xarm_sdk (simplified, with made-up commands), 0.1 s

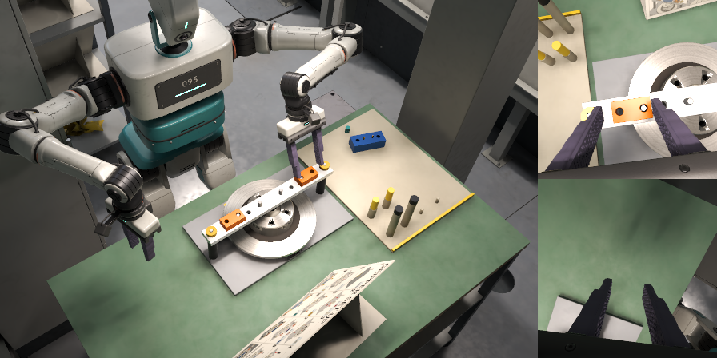R 484 -331 214, 0 0 -100, -96 -28 0, 45. L 475 183 176, 34 1 -94, 3 -100 0, 70. Base. Camera 1218 -507 1414, -49 37 -79, 56 83 3
right.set_servo_cartesian([483.7, -331.1, 213.6, -179.8, 0.0, -73.7])
right.set_gripper_position(298)
left.set_servo_cartesian([474.6, 182.6, 175.7, -179.9, -20.2, 1.9])
left.set_gripper_position(466)
base.move(0.0, 0.0, 0.0)

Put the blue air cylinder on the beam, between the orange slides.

right.set_servo_cartesian([483.6, -330.7, 213.5, -179.9, 0.0, -73.7])
left.set_servo_cartesian([466.8, 217.4, 179.7, -179.9, -20.2, -0.6])
base.move(0.1, 0.0, 0.0)
